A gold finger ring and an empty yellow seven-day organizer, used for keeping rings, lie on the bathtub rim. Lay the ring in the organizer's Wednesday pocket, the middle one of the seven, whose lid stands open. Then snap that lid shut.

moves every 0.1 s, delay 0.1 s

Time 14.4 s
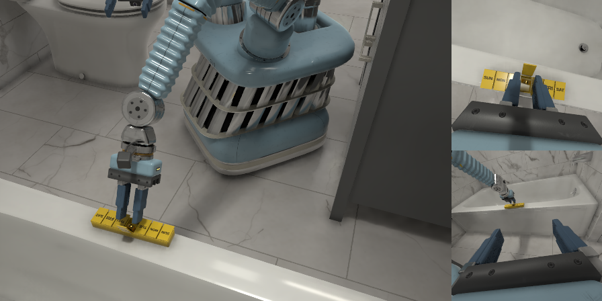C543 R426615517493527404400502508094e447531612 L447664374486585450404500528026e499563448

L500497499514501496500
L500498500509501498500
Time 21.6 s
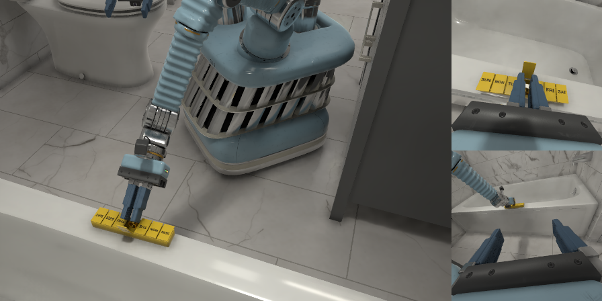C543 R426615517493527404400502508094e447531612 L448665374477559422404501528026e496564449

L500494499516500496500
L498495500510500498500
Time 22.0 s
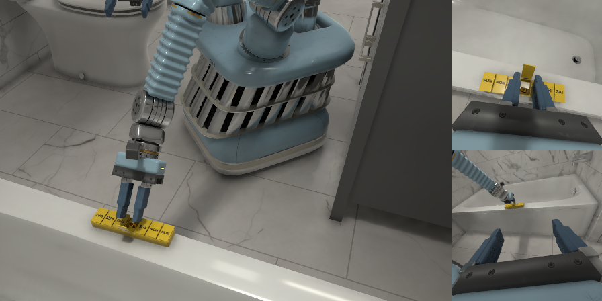C543 R426615517493527404400502508094e448531612 L447664374480570432404500529026e494561453

hold
hold
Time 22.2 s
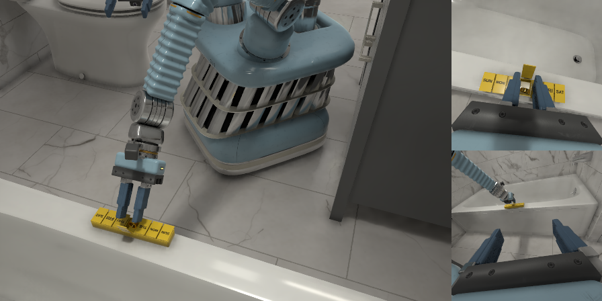C543 R426615517493527404400502508094e448531612 L447664374480570432404500529026e494561453

L503499507494500502474
L504499513487500504500
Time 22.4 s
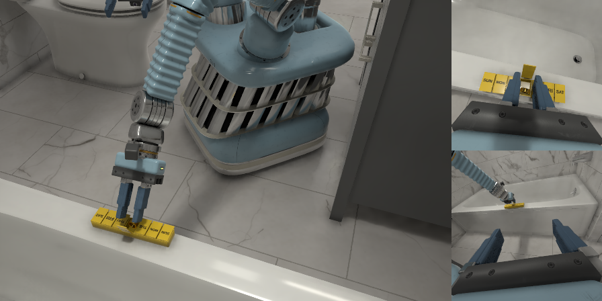C543 R426615517493527404400502508094e448531612 L448664375479567428404500528009e495561452

L505500516483500505500
L504502517482501506500
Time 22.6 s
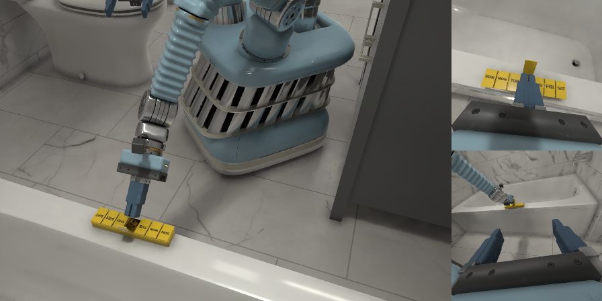C543 R426615517493527404400502508094e448531612 L449664379477557421404501528000e497562450

L504504516482501506500
L503504514483500506500e495523489
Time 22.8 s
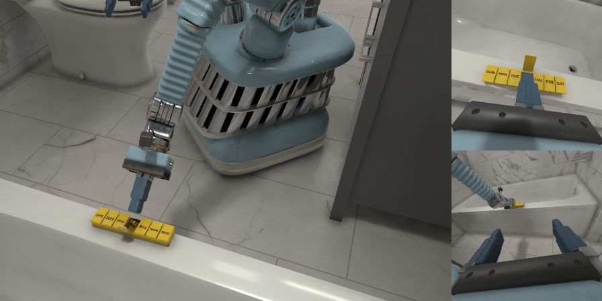C543 R426615517493527404400502508094e448531612 L450665381475548416404500529000e496565448

L502504510488500504500e498521489
L502503506493500502500e501515491
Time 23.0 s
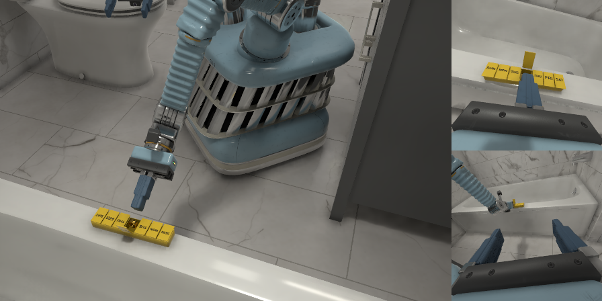C543 R426615517493527404400502508094e448531612 L450666383473540412404500529000e496569446

L501500503
hold
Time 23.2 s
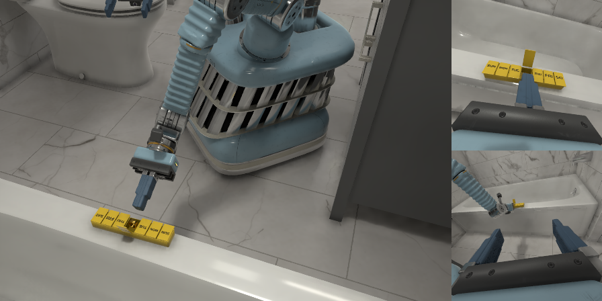C543 R426615517493527404400502508094e447531612 L450667384473537411404500529000e496571445

hold
hold
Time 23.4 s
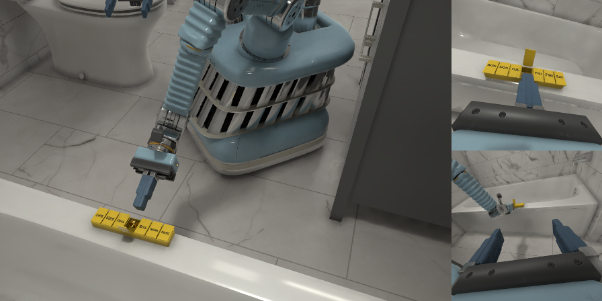C543 R426615517493527404400502508094e447531612 L450667384473537411404500529000e496571445

L498499491
L495499482
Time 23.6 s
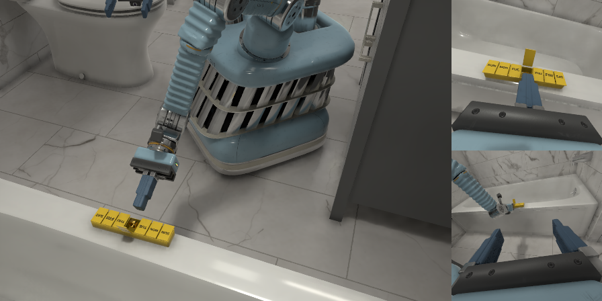C543 R426615517493527404400502508094e447531612 L450667383473537411404500529000e496571445

L493499477
L493498478
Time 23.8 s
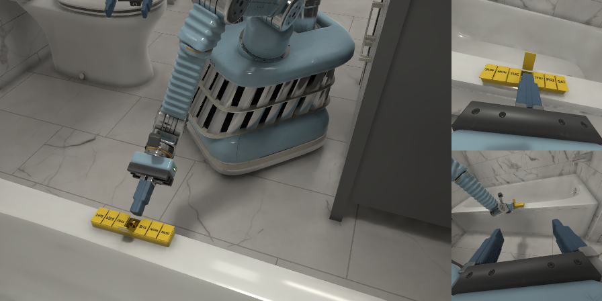C543 R426615517493527404400502508094e447531612 L448667378473537411404500529000e496573444

L496498485
L499496493501499500500
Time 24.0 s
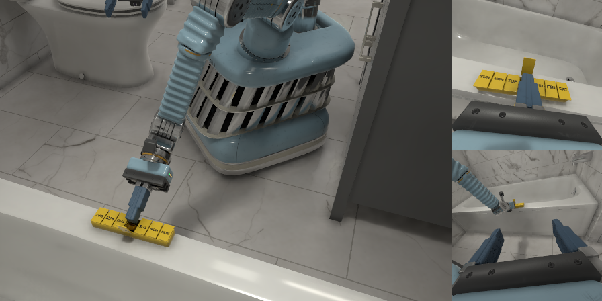C543 R426615517493527404400502508094e447531612 L447667374473537411404500529000e496574444

L500494499506499498500
L500491500511500496512
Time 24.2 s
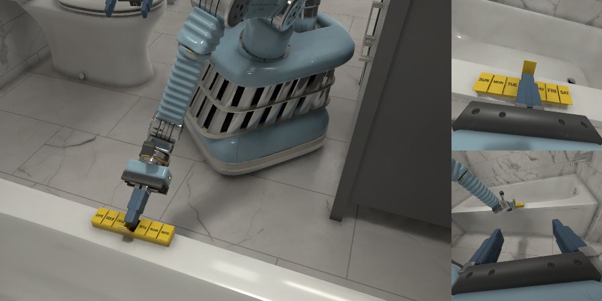C543 R426615517493527404400502508094e447531612 L447667374474541412404500528000e497572444

L501490501515500495500
L502491501518500495526
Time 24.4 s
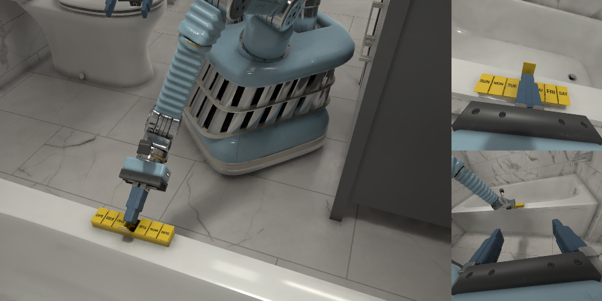C543 R426615517493527404400502508094e447531612 L447665374476550417404501528012e498568446

L501494501519500495500
L500495500518500495500
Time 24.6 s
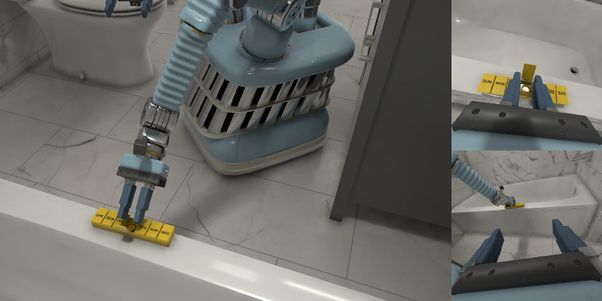C543 R426615517493527404400502508094e447531612 L448664374478561424404500528026e499564448

L498496501512500497500
hold
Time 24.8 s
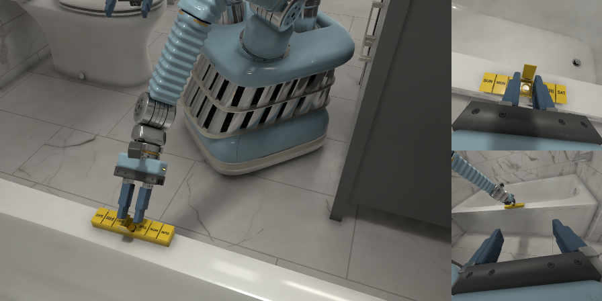C543 R426615517493527404400502508094e447531612 L447663374479569430404500528026e498562450

hold
hold
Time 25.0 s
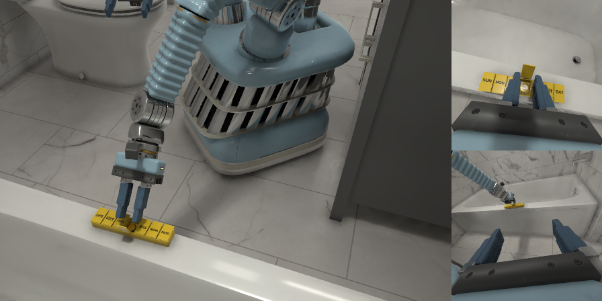C543 R426615517493527404400502508094e447531612 L447664374480570431404500528026e498562450

L502497500504500498489
L502495499509500496500
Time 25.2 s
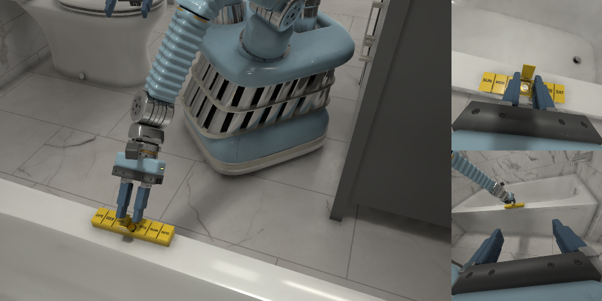C543 R426615517493527404400502508094e447531612 L448663374481572434404501528015e497561450

L500492498511501496484
L498490496511501497500
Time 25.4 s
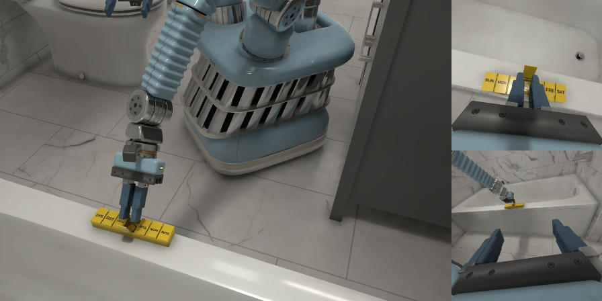C543 R426615517493527404400502508094e447531612 L447662373483578440404501529000e495560452

L498489494512500497500
L497488492514500496500
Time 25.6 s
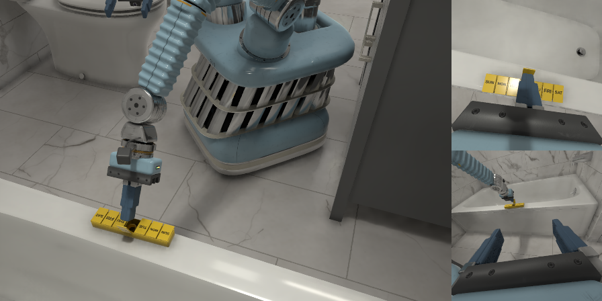C543 R426615517493527404400502508094e447531612 L447660372485583446404501528000e499561449

L496488490515500496500
L495490486512501497500
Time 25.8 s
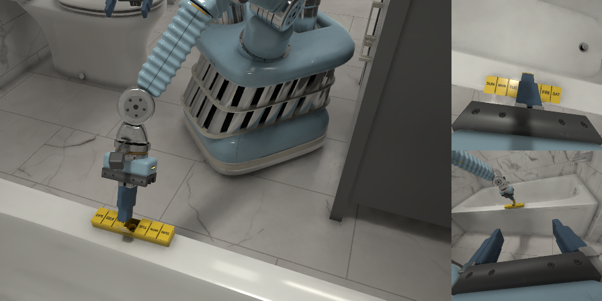C543 R426615517493527404400502508094e447531612 L446658370487587453404501528000e504565445

L494493480
L494498478
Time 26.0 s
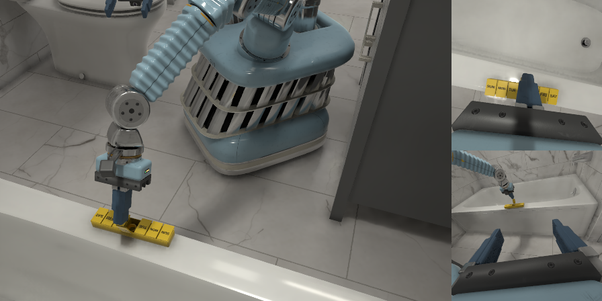C543 R426615517493527404400502508094e447531612 L445657366487590458404500529000e504570442

L495506482
L497511491
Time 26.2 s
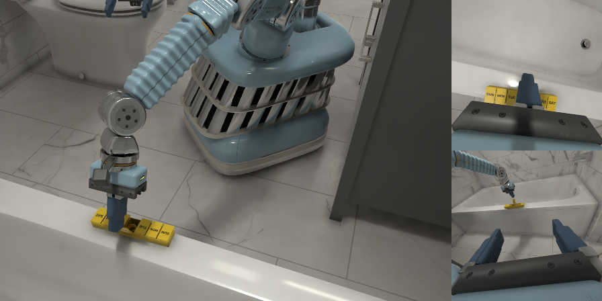C543 R426615517493527404400502508094e447531612 L444658362487590458404500529000e503575440

L500510501
L502504508
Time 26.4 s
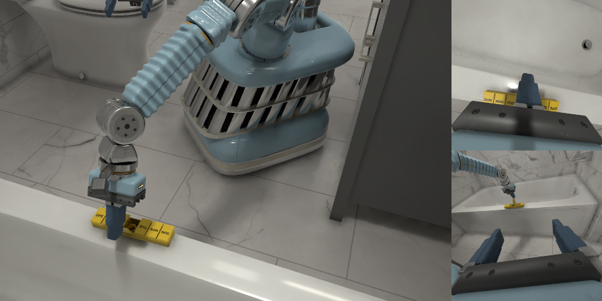C543 R426615517493527404400502508094e447531612 L444661361487590458404500529000e502577440

L504497514500500500500
L505493517
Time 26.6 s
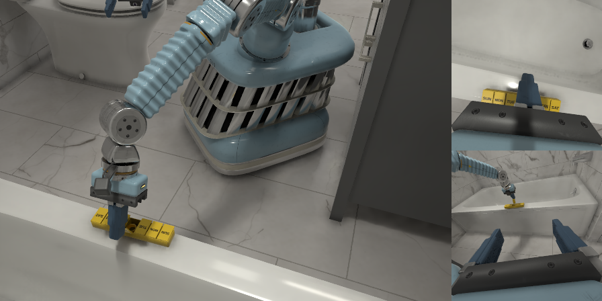C543 R426615517493527404400502508094e447531612 L444661364487590458404500529000e503574440

L506495520501500500500
L507500520
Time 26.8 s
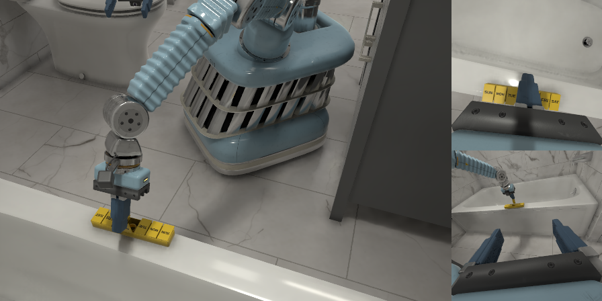C543 R426615517493527404400502508094e447531612 L445661368487590459404500529000e504571442

L507505520
L505510518
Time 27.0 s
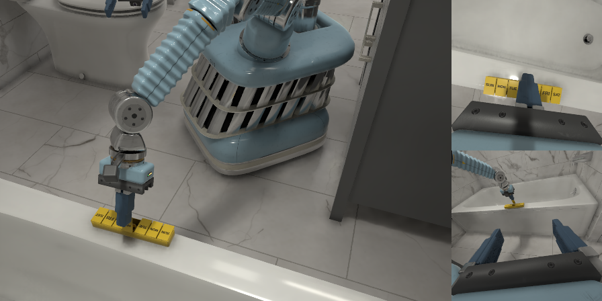C543 R426615517493527404400502508094e447531612 L447662371487590459404500529000e505568443

L504514515
L503515510
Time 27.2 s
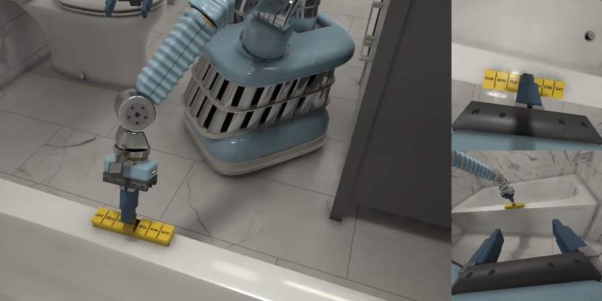C543 R426615517493527404400502508094e447531612 L447665375487590459404500529000e504567444

L502513505
L500510502
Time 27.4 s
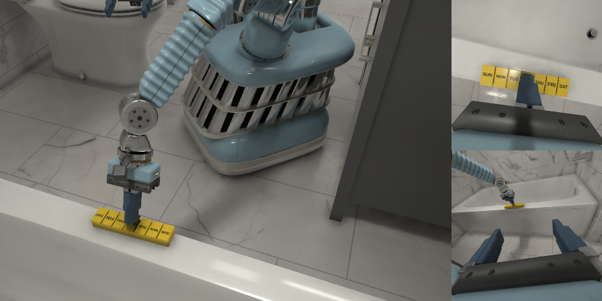C543 R426615517493527404400502508094e447531612 L448668376487590459404500529000e504567443

L500509501501500499500
L500510501501500499500
